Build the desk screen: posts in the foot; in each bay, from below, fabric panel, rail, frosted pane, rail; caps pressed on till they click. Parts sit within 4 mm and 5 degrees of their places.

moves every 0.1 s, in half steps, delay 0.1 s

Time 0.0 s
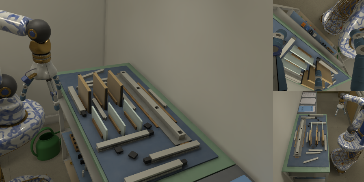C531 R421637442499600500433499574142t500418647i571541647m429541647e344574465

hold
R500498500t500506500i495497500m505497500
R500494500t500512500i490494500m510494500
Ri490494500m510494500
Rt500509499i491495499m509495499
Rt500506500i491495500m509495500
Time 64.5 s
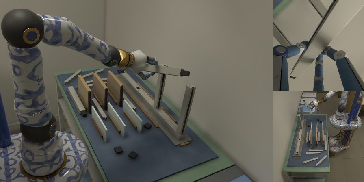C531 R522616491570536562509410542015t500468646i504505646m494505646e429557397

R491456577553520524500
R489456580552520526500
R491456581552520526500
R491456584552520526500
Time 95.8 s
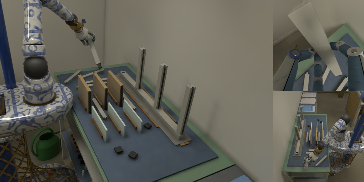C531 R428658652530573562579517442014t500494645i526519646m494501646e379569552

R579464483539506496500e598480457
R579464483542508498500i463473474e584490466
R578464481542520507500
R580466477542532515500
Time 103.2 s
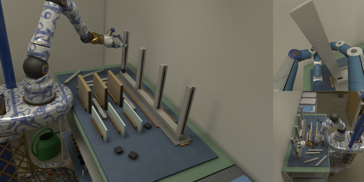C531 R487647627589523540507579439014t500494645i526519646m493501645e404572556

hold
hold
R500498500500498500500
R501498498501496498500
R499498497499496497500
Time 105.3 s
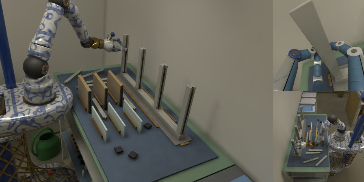C531 R487654627587522543510579439014t500494645i526519646m494501645e407574558

R501508498
R500508500
R500508500
R500500500500500500500
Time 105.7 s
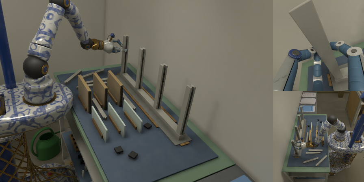C531 R487655627588522543510579439014t500494645i526519646m494500645e407575559

hold
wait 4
R500502500t500525482i465476478m532485470
R500504500t500512493i483488493m516492489
Rt500499500i500500501m500500501
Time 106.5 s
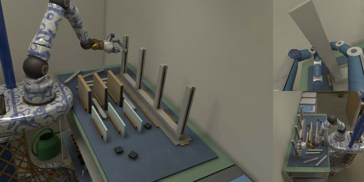C531 R487655627588521543511579440014t500494645i526519646m494500645e407575559

Ri501500500m499501500
Rt500499500i501501500m499501500
Rt500499499i500501499m499501499
Rt500497499i501502499m498501499
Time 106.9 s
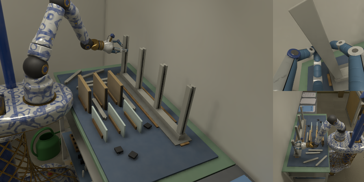C531 R487655627588522543510579439020t500491646i530520647m491502646e407575560

Rt500484501i508504500m488509500
Rt500474501i515507500m480514501
R498498499t500474501i518507500m478516501
R491490495t500479500i517507499m480513500
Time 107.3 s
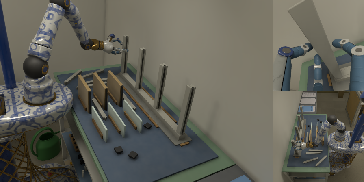C531 R487656627588522543510579439049t500472646i539524647m479511647e407575560

R484480491t500489500i509504500
R477464488i503501500
R471448487t500504500i496497500m504498500
R472430485i490494500m504498500
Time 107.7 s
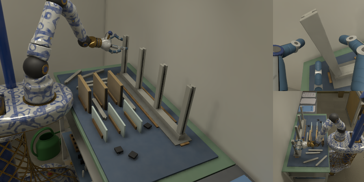C531 R482650625587522543511579439079t500457646i550529647m463521646e405572556

R475412487i489494500
R484402491498498499500t500505500i489494500m504498500
R495402497496496500500i490494500
R499416497488490498500i490494500
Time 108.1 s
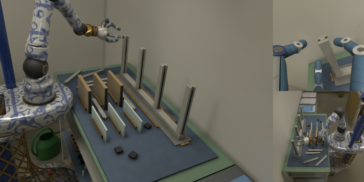C531 R478630623587522544512578439062t500464646i539522647m468518646e399563541

R500432496480484494500t500504499i495497499m506497499
R500452491471476491500t500513497i486492496m517491495
R500472487463468489500t500500501i497499500m500500501
R500488484457464486500t500504500i492496499m504497499
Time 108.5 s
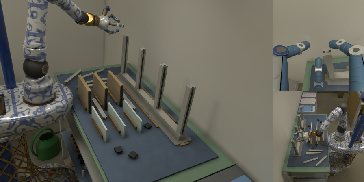C531 R478617622581527553525565428040t500472645i528516645m478513644e395559528

R499496481454462484500t500493502i503502502m491505503
R498502478453462482500m494503501
R498508474453462482500
R496516473453462482500
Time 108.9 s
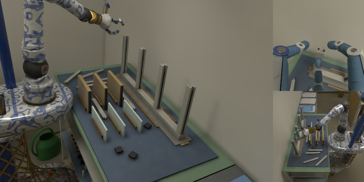C531 R477617617568538563554532422049t500467647i528516646m472516647e394557518

R496518473456464481500m499501500
R497520476464470483500i501500500
R497518480471476487500
R497518480473480488500
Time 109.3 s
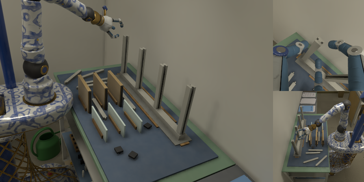C531 R475621612558549566575500434051t500466647i529517646m471517647e392557514

R495522475469478486500e488500501
R493532462458472482500e484500500
R490542447448470483500e482500499
R488546437442474489500
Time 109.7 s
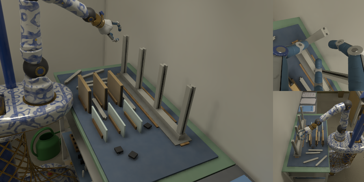C531 R473628605552560561585474453052t500466647i529517646m471517647e390557513

R488550425442478494500
R486554416444476499500
R485554410445474505500
R481554408448472508500
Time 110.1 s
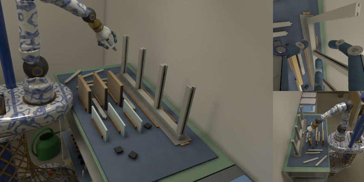C531 R470640587545580541589457487052t500466647i529517646m471517647e387557512

R482552406453470511500
R481550404457468513500
R482550406462468516500
R484552412470472518500
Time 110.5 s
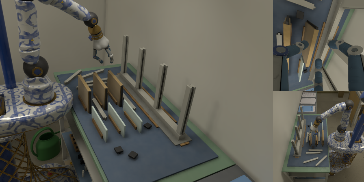C531 R465652565531593520591465523052t500466647i529517646m471517647e387557511

R484550424477476517500
R488542442483480516500
R492534460487488511500
R496526478493494505500
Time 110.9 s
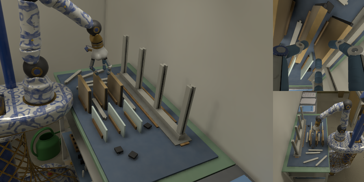C531 R462662550517598509588481543052t500466647i529517646m471517647e390557512

R498516492
R499506497
hold
hold
hold
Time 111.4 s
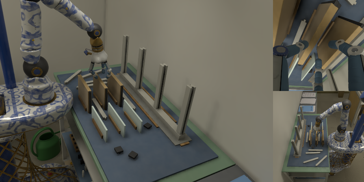C531 R461665548515599508588483545052t500466647i529517646m471517647e392557512

R500508500
R500520500
R500534500
R500546500
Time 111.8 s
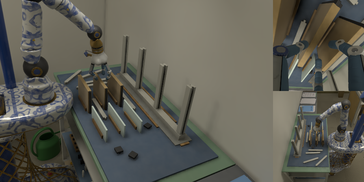C531 R461667548515599507588483545052t500466647i529517646m471517647e394557513

R500556500
R500560500t500503500i498499500m502499500
R498558499t500506500i496498500m504497500
R500550500
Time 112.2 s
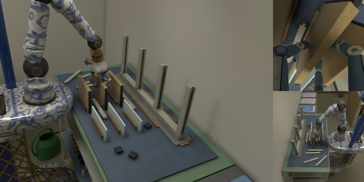C531 R461679548515599507588483545051t500467647i529517646m471517647e402558517

R500536500t500506500i496498500m504497500
R500524500t500506500i496498500m504498500
Rt500506500i496498500m504498500
R501502498t500500499i496498500m504498500
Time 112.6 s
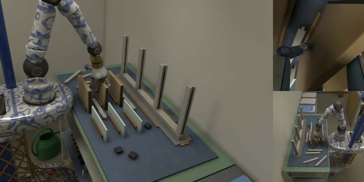C531 R461688548515599507588483545038t500475647i524514646m476514647e410560520

Rt500499499i496498500m504498500
Ri496498500m504498500
R500500500i496498500m504498500
Ri496497500m504497500
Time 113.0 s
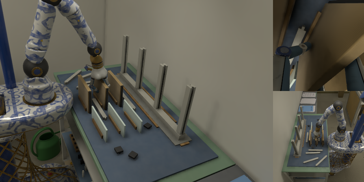C531 R461688548515599507588483545032t500473646i520512646m480511647e410560520

Rt500499500i496497500m504497500
Ri496497500m505497500
Ri496498500m505498500
Ri496498500m505498500
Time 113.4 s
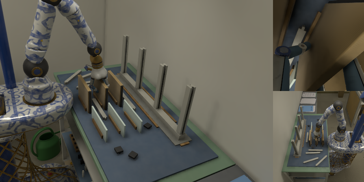C531 R461688548515599507588483545026t500472646i515509647m485508647e410560520

Ri496498500m505497500
Ri496498500m505497500
Ri496497500m505497500
Ri495497500m505497500
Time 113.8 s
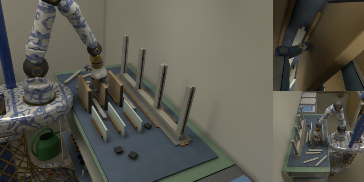C531 R461688548515599507588483545019t500472646i511507647m490506647e410560520

Ri495497500m505497499
Ri495497500m505497499
Ri498499499m503498499
Rt500513495i484491489m517490488
Rt500525489i472484475m529483474
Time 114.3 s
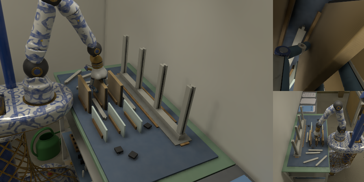C531 R461688548515599507588483545014t500471647i507504648m493504648e410560520

Rt500533482i465480463m536479461
Rt500531483i466481465m535480463
Rt500531483
hold
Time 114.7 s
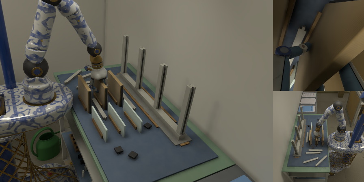C531 R461688548515599507588483545008t500475645i505502645m496502646e410560520

R500490500
R500478500
R502460501
R504442505
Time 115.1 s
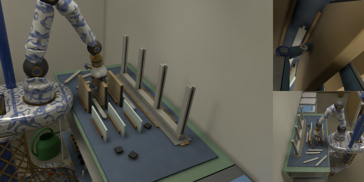C531 R461685548515599507588483545008t500475645i505503645m496502646e408559519

R508424511
R512410516
R519404524
R526402532
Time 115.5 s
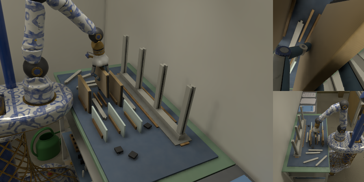C531 R463667550516598508588483545008t500475645i505502645m496502646e397557515

R533406540501500498500
R536410547
R541412551
R543418555501500498500
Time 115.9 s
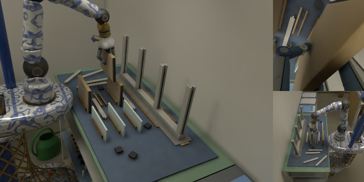C531 R471646560516598508588482545008t500475645i505502645m496502646e395557514

R544420558
R546422559501500498500
R548424560
R549426560502500496500
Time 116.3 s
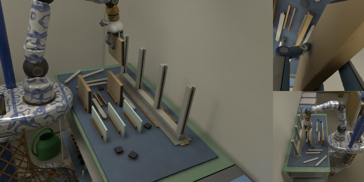C531 R481628572517598508588481544008t500475645i505502645m496502646e403558519

R548428562
R548432562502500496500
R552442564
R552456564502500496500
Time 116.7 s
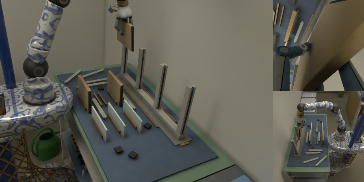C531 R492612586519598509587479544008t500475645i505502645m496502646e416563528

R547472557
R538484548
R529492534
R520498522502500496500
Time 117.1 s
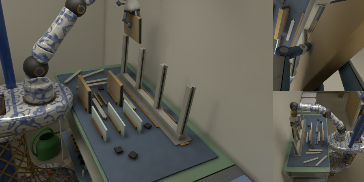C531 R501607598520598509587478544008t500475645i505502645m496502646e430575542

hold
R501498503
hold
hold
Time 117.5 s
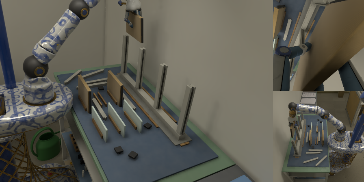C531 R503606600521597510587477544008t500475645i505502645m496502646e434579545

R501514503495500502500
R500526504488502501500
R502524505491502500500
R502514501496502503500
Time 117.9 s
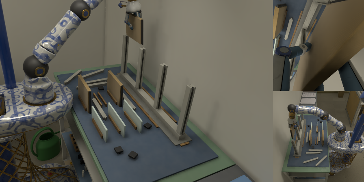C531 R503610601521598505587480545008t500475645i505502645m496502646e434581547

R501512498
R502512501499500502500
R498508504
R497506505499500502500
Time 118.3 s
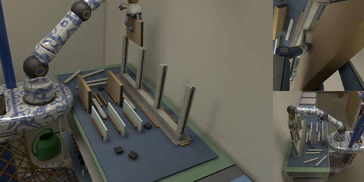C531 R503613601519598503588481544008t500475645i505502645m496502646e435582548

R498508504
R502510501501500503500
R505508496502500505500
R506506494502498505500
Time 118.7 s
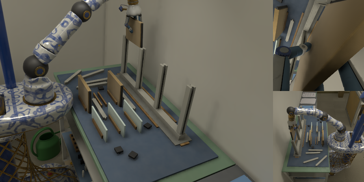C531 R503615601517598503588483544008t500475645i505502645m496502646e435583549

R502504496503498504500
R499498497502500501500
hold
R500500500
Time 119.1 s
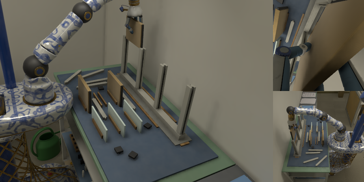C531 R504616601515599505588484545008t500475645i505502645m496502646e437583548

hold
R500500500
R500508500499500502500
R503520499500500504500
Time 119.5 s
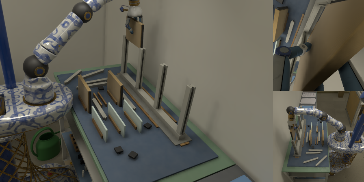C531 R504617601515599505588484545008t500475645i505502645m496502646e437583548

R503538499500500504500
R503554499500500504500
R500564500
R500570500
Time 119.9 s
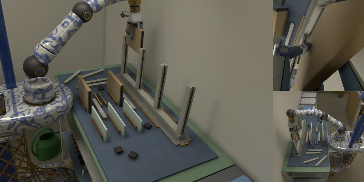C531 R504625601512599504589487545008t500475645i505502645m496502646e437583547

R499572497
R501572498
R500572500499500502500
R500572500
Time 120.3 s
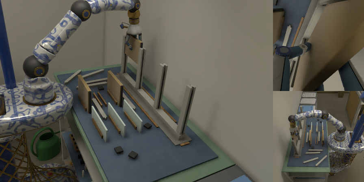C531 R504644601511599504589488545008t500475645i505502645m496502646e436580545

R500574500
R498572499
R500572500
R500572500
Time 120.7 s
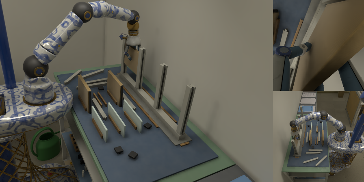C531 R504660601511599504589489545008t500475645i505502645m496502646e437582546

R500568500
R501558498
R501542498
R498526499499500502500
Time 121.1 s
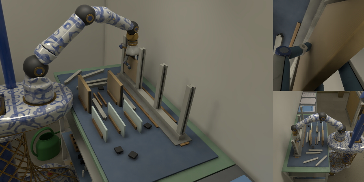C531 R504674601511599504589489545008t500475645i505502645m496502646e440586547

R498514499
R500510500
hold
hold
